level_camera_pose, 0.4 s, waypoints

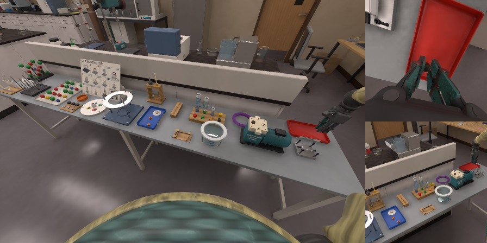R 853 625 532, 0 100 -1, 32 1 95, 15. Base. Head 0 46. Camera 696, -1 72 70, 100 1 0
R713656383500600499532501595015 B500500500 E500500

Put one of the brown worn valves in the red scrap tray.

R713657383500600500533500594010
